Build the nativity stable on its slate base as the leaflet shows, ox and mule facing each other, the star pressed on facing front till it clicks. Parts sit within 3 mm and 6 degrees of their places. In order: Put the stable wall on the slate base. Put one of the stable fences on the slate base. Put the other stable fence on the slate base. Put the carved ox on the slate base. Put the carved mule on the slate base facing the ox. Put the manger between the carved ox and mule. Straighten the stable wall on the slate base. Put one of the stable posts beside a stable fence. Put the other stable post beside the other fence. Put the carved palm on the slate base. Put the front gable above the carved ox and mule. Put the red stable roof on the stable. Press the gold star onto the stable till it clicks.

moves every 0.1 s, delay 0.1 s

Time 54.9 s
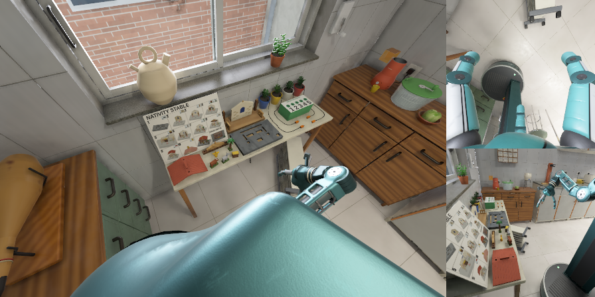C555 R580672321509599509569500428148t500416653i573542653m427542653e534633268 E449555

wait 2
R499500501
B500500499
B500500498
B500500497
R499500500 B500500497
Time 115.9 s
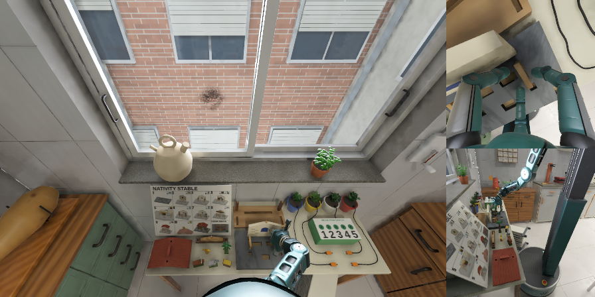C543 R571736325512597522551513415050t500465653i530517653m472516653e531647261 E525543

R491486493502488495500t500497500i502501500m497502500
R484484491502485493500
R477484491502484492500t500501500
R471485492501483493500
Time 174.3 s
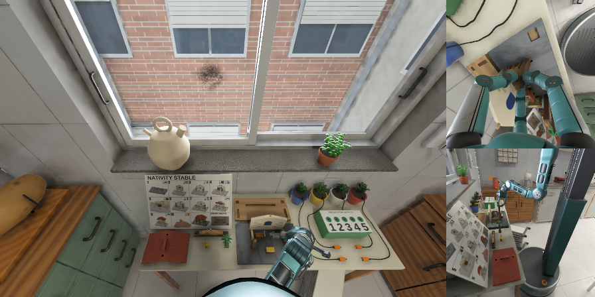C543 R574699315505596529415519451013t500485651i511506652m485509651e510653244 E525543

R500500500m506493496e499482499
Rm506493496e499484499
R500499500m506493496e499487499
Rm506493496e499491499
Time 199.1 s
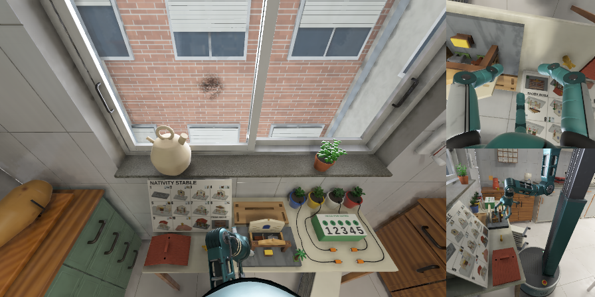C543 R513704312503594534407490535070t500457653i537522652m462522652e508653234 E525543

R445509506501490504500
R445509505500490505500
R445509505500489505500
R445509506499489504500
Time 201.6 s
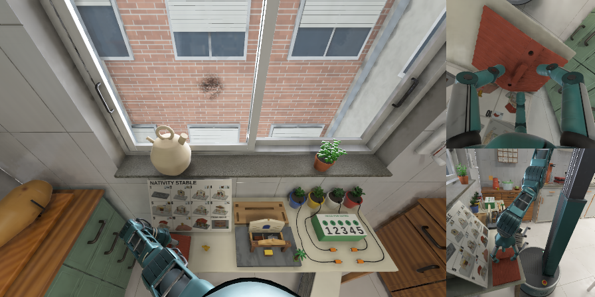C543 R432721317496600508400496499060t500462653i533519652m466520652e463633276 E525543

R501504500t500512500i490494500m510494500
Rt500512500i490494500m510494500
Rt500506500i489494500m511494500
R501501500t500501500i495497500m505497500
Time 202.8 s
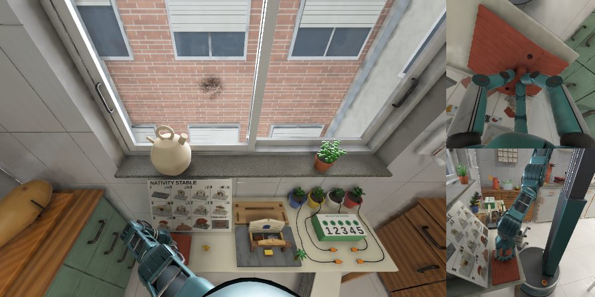C543 R433723317496600509400496499009t500480652i508505648m492504648e462631277 E525543

Ri489493493m512492492
Rt500521490i490493493m511492493
Rt500520490i491493493m510493493
Rt500519491i491493494m509493494
Ri492493494m509493494
Ri493493495m508493495
Ri493493495m508493495
Ri493493495m507493495
Rt500518491i494493495m507493495
R501501500i494493495m507493495
R501495500i495493495m506493495
R500488500i495493496m506493496
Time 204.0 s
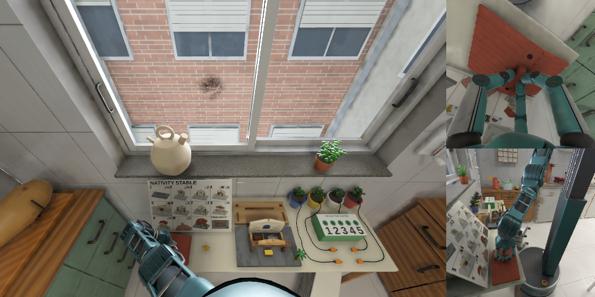C543 R433723317496600509400496499009t500480653i508505648m492505649e462631276 E525543

R500486500i495493496m506492496
R500489500t500519491i495492496m506492495
R500494500i495492496m506492495
R500497500i495492496m506491495
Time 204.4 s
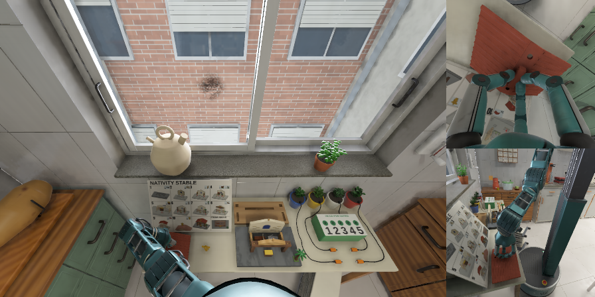C543 R432718317496600509400496499009t500480653i508505648m492505649e465635274 E525543

Ri495492496m505491496
Ri496492496m505492496
R501499500t500518491i497492496m504492496
R507495499503496502500i497492497m504492496
R514490497507493504500i497492497m503492496
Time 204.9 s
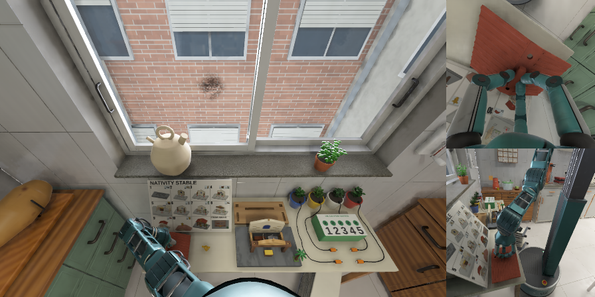C543 R433718317496600509400496499009t500480653i508505648m492505649e466635273 E525543

R522484495509490506500i497492497m503492496
R527479494511489506500t500519491i497492497m504492497
R535474493512489505500i497491497m504491497
R540471492511491503500t500520490i497491496m504491496
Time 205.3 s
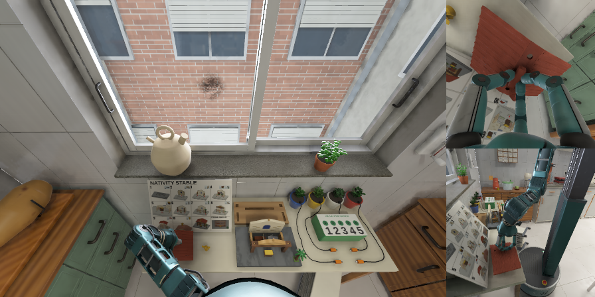C543 R441712315487597519402490485010t500480653i508505648m492505648e483647261 E525543

R545472493509494501500i497491496m504491496
R548476495506498499500t500519491i498491497m503491497
R550480498504501498500i498492498m502491497
R551482499503503497500i499492498m502492497
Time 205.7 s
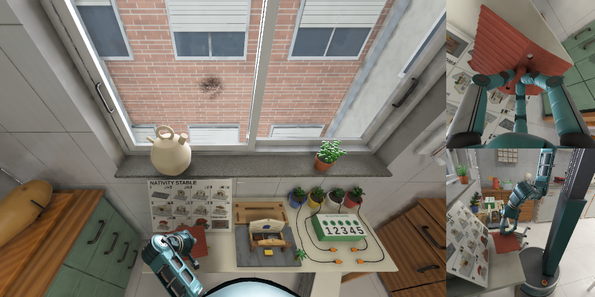C543 R459700313482594530404490474009t500480653i508505648m492505649e501653247 E525543

R552483499502505496500i499492498m502491497
R552483499501506496500t500518491i499492498m501492498
R551482500501507496500i500492498m501492498
R550481500501508495500i501492498m500492498
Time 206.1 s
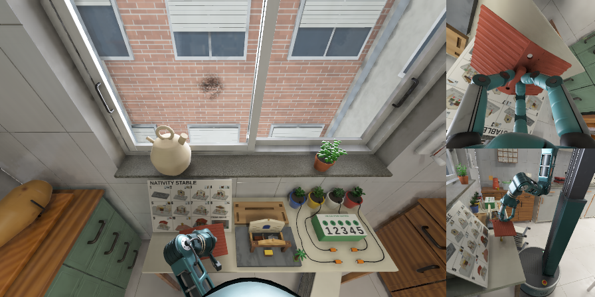C543 R482693312488594533402495480010t500480653i509505648m492505649e509653238 E525543

R550480500501509494500i501492498m500492498
R550479501500508494500i501492498m500492498
R550479502500507494500i500492499m500492498
R550479504500506494500i500492498m501491497
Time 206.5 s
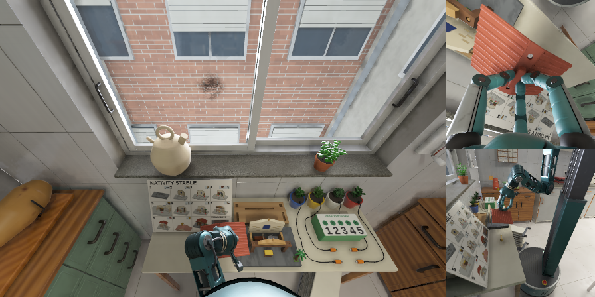C543 R503684312498594534400502491010t500480653i509505648m492505649e510653233 E525543

R550482507500505493500t500519490i500491498m501491497
R551486510499504493500i500491498m501491498
R552494513497503496500i500491498m501491498
R552503517494502498500t500520490i499491498m501491498
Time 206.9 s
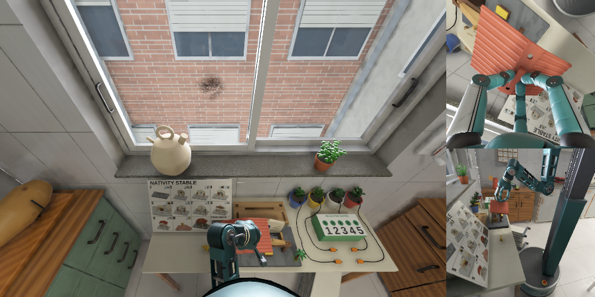C543 R525677315509594533400510498010t500480653i509505648m492505649e507653236 E525543

R547510519492502501500i499491498m502490497
R540514520490501503500i499491498m501490497
R532514518490501505500i500491498m501491497
R523512515492500505500i500491498m501491498
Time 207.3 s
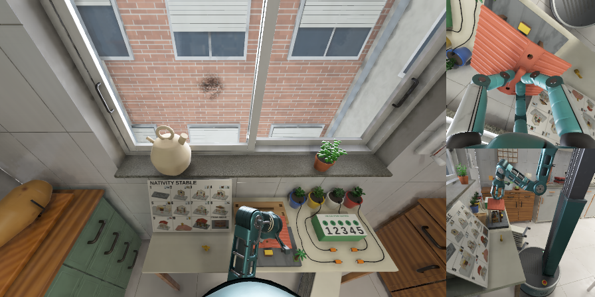C543 R545681321507597522400508499010t500480653i509505648m492505649e509653250 E525543

R515509510494500504500t500519490i500491498m501491498
R510506507495500502500i500491498m501491498
R506503504i500491498m501491498
R502501502499500500500i500492498m501491497
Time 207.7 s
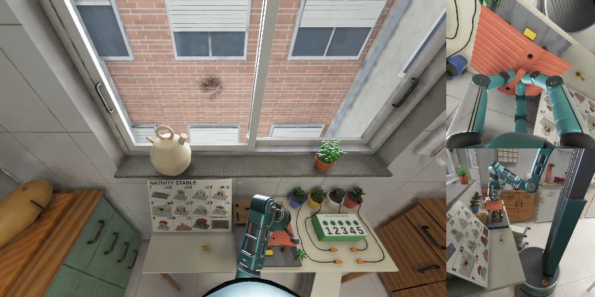C543 R552685326501599511400501499010t500480653i509505648m492505649e513651260 E525543

R500500501i500492498m501491497
R500500501i500492498m500492498
Ri500492498m501491498
Ri499491498m501491498
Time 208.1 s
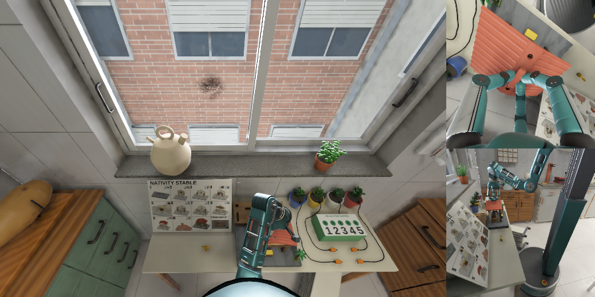C543 R553686326501599510400501499010t500480653i509505648m492505649e514650261 E525543

Rt500520490i499491498m501491498
R500500500i500491498m501491498
R500503499499501501500i500491498m501491498
R500505499t500519490i500491498m501491498
R500505500i500492498m501491498
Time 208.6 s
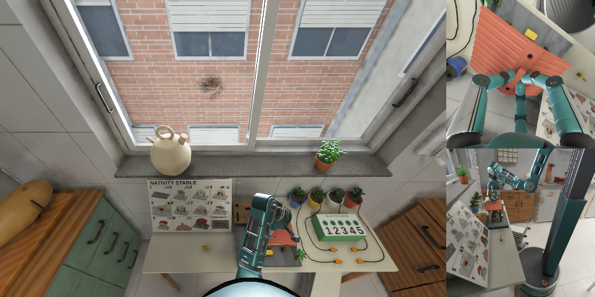C543 R553686326501600510400501499010t500480653i509505649m492505649e514650262 E525543

R500505500i500492498m500492498
R500506500t500518491i500492498m500492498
R500507500i500492498m500492498
R500508500i500492498m500492498
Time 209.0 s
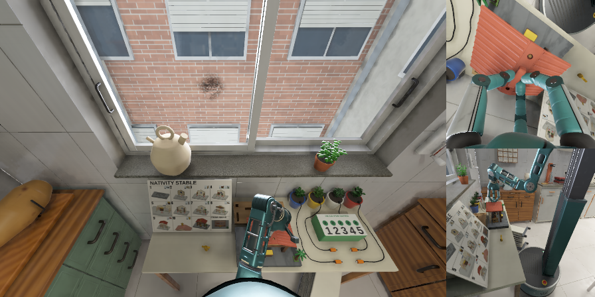C543 R553689326500600510400500500010t500480653i509505649m492505649e514650261 E525543

R500508500i500492498m500492498
R500507500i500492498m501492498
Rt500519490i500492498m501491498
R500501500i500491498m501491498
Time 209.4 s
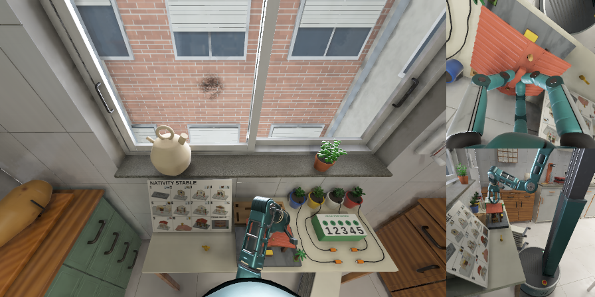C543 R553692326500600509400500500010t500480653i509505648m492505649e514651260 E525543

Ri500491498m501491498
Rt500520490i500491498m501491498
Rt500519490i498493498m502493497
Rt500509496i500496499m501496499
Rt500499500i501500500m500500501
Rm499501500
R500500500t500499500i502501500m498501500
Rt500499500i502501501m497501500
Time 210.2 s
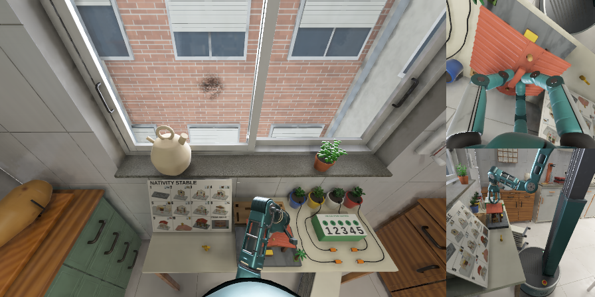C543 R553692326500600510400501500012t500477653i509505648m491505649e514651260 E525543

R500499500t500498499i504502500m496502500
R495495498502498499500t500491499i513507502m486508502
R488489496507496496500t500490500i516509503m483510503
R477490493511495493500t500493500m487508503
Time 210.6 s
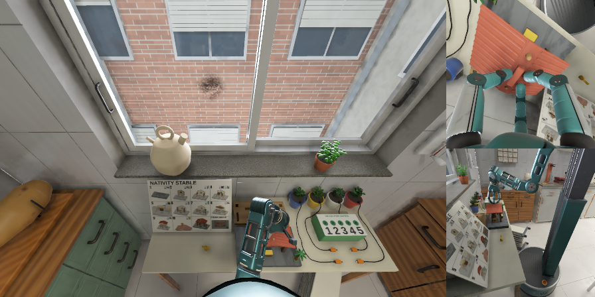C543 R551691326501599512400502498028t500472652i517510649m483510650e513651259 E525543

R468496492513495493500t500498500
R460506491512494495500t500501500i503502501
R456514492509493497500t500501500
R454520494506493499500
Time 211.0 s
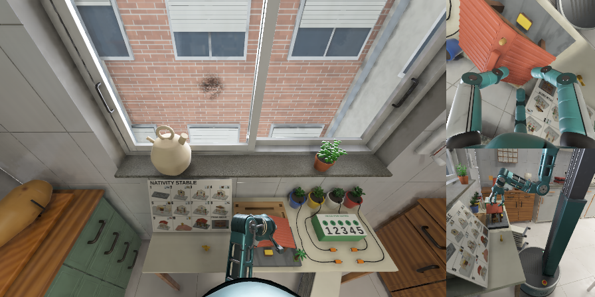C543 R538691323509595529401512491046t500468653i527515652m473515652e507653243 E525543

R453523495504493501500
R453524495502493502500
R453524496500493503500
R454524497497493503500
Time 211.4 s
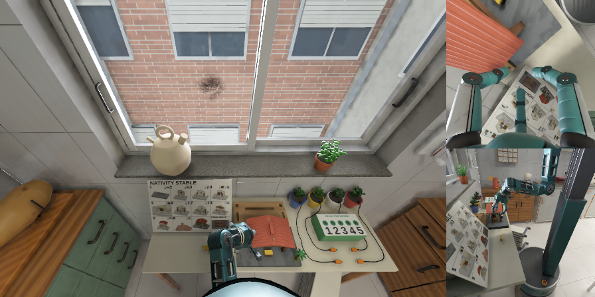C543 R517700321505594535403512481046t500468653i527515652m473515652e508653233 E525543

R453524499494493503500
R455523500490493503500
R458521501487494502500
R462518502485494501500
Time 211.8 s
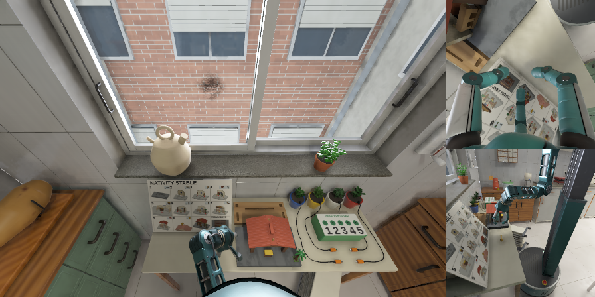C543 R498710320499597525405507471046t500468653i527516652m473515652e508653238 E525543

R466516502483495501500
R473514502484496500500
R479511502486497500500
R485508501489497500500
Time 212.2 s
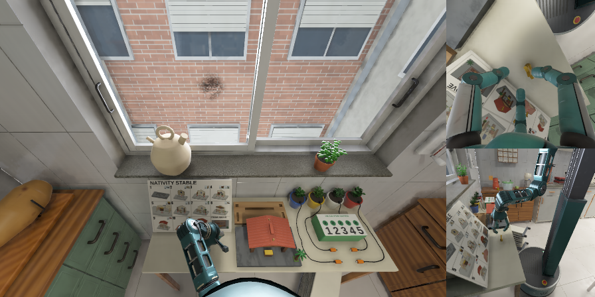C543 R485717320499600503407500464046t500468653i527516652m473515652e501652253 E525543

R490505501492498500500
R494503500495499500500
R496501500
hold
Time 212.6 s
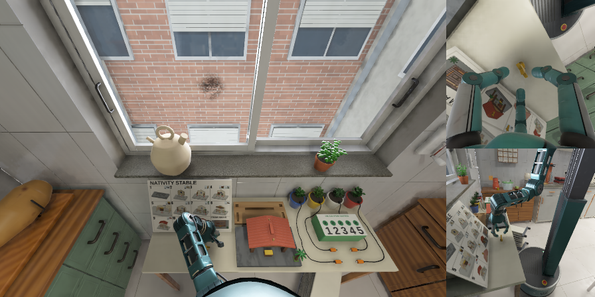C543 R481719320499600492408496462046t500468653i527516652m473515652e496650260 E525543

hold
R500502500t500501500
R500509500t500505500i497498500m504498500
R500515500t500505500
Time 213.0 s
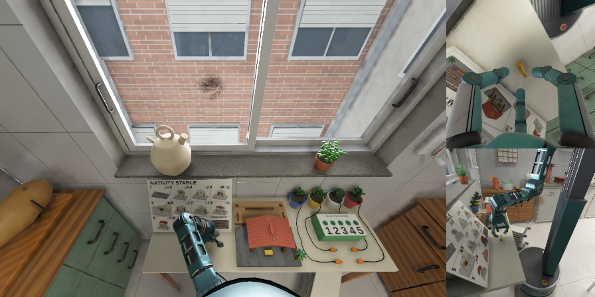C543 R480720320499600492408496462045t500469653i527515652m473515652e496650261 E525543

R500519500t500505500i496498500m504498500
R500518500500499500500t500505500i496498500m504498500
R500514500t500505500m504498500
R500508500500500500500t500505500i496498500m504498500
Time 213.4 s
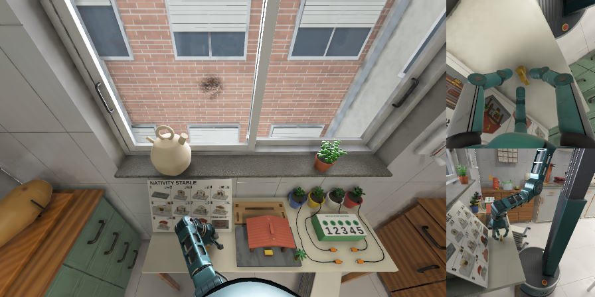C543 R480728320499600492408496461034t500475653i523513652m478513652e495650262 E525543

R500504500t500505500i496498500m504498500
R500501500t500505500m504498500
Rt500505500i496498500m504498500
Rt500505500i496498500m504498500
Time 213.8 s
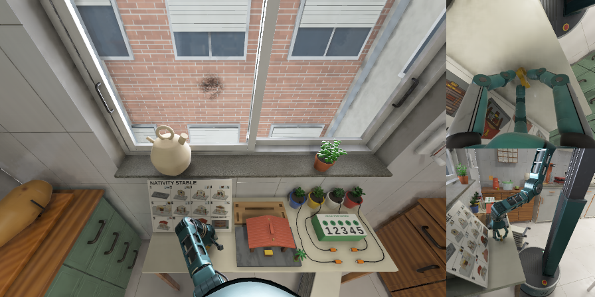C543 R480729320499600492408496462023t500482653i519511652m482510652e495649263 E525543

Rt500505500i496498500m504498500
Rt500505500i496498500m504497500
Rt500505500i496498500m504497500
Rt500505500i496498500m504497500
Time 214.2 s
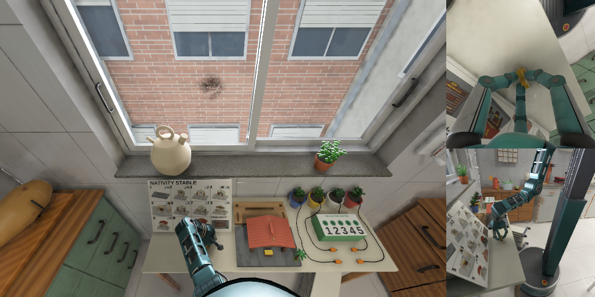C543 R480729320499600492408496462013t500488653i515508652m487508653e495649263 E525543

Rt500501500i501500500m505497500
Rt500509495i487493493m512493493
Rt500519488i475486483m523487483
Rt500525482i466480472m528484474
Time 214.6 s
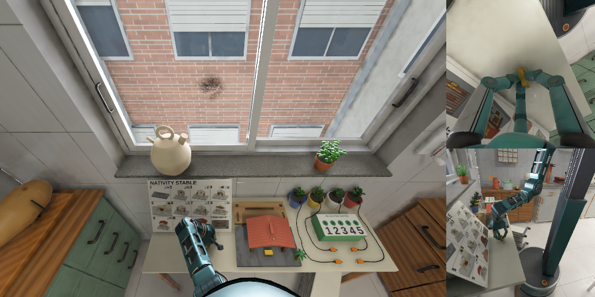C543 R480729320499600492408496462005t500492652i514508652m493504651e495649263 E525543

Rt500522484i467481474m526485476
R500499500
R500493500i468482475m525485478
R500487500
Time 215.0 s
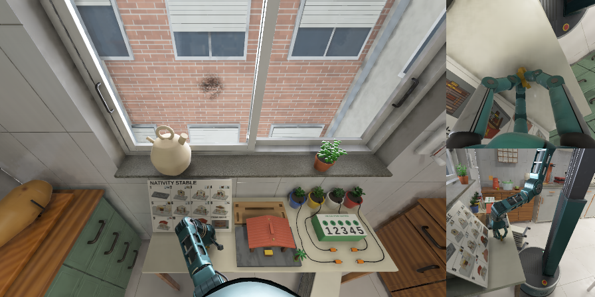C543 R480729320499600492408496462002t500494650i513508652m494503649e495649263 E525543

R500486500
R500490500
R500495500
R500498500
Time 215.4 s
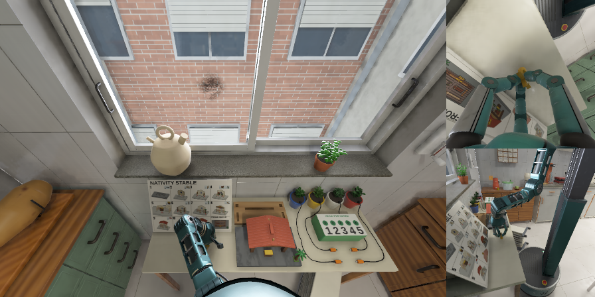C543 R480724320499600492408496462002t500494650i513508652m494503650e496650262 E525543

hold
hold
R509494499506500501500
R519487498513500501500
R526482496517500501500
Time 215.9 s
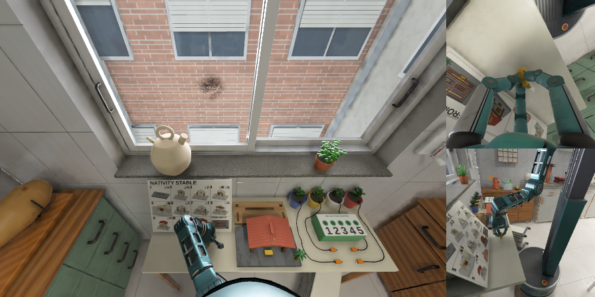C543 R482722320499600495408497461002t500494650i513508652m494503650e497651259 E525543

R530479496518499500500
R535475496518499499500
R539472497516500498500
R543470497512500497500
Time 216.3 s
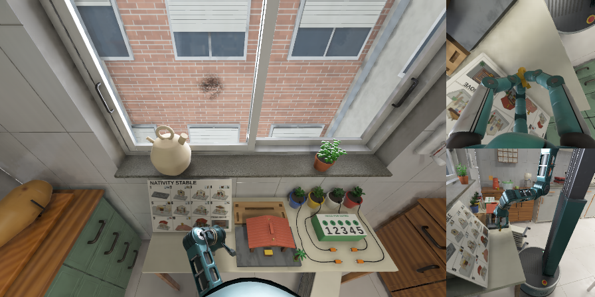C543 R494714319498598520408506461002t500494650i513508652m494503650e507653242 E525543

R545469497508499496500
R545468497505499495500
R546468497501499495500
R546470498498498496500
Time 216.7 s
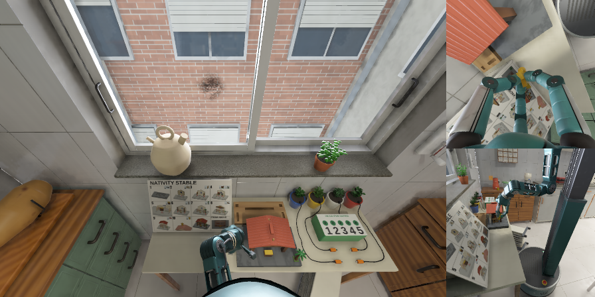C543 R513700318502595532409515461002t500494650i513508652m494503649e510652229 E525543

R546472499495498496500
R548473499491498498500
R548475499488498500500
R545480500485497502500
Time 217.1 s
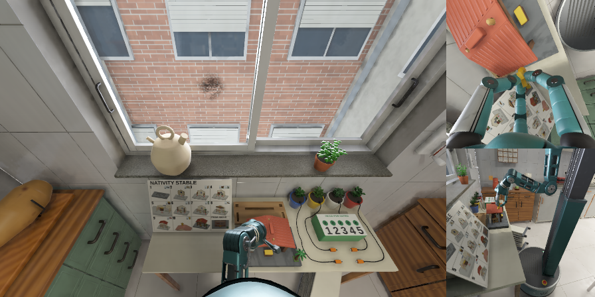C543 R533688317505597526411516457002t500494650i513508652m494503649e506653232 E525543

R540487501484497504500
R533494502485497505500
R526498502487498504500
R517501501490498503500
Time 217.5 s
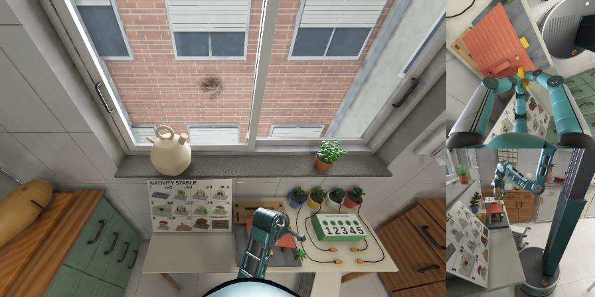C543 R550682317499600505412501452000t500496649i514508652m496503649e511652251 E525543

R511502501494499502500
R506502501497500501500
R502501500498500501500
R500501500
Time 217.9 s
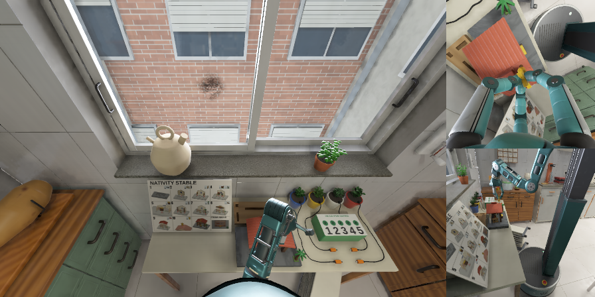C543 R555683317495600494413493451000t500496649i514508652m496502649e516651258 E525543

hold
hold
hold
R500501501498500501500
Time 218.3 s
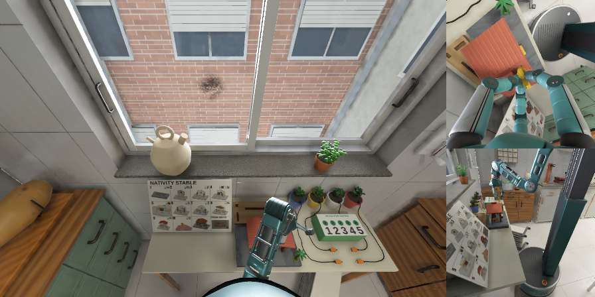C543 R555683317494600493413492451000t500496649i514508652m496502648e516651259 E525543

R500503501496500501500t500519487
R501504501497500501500
R500506500i467481474m522488481
R500507500
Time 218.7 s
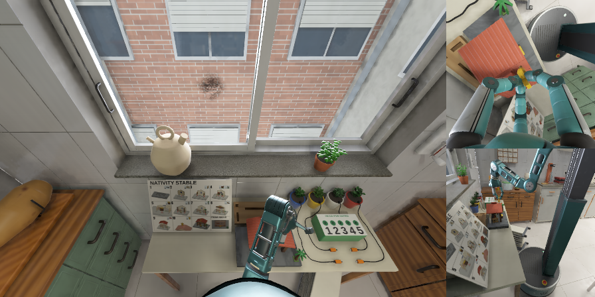C543 R555684318493599489414489451000t500496649i514508652m497502648e517650261 E525543

R500507500
R500507500
R500506500
R500504500
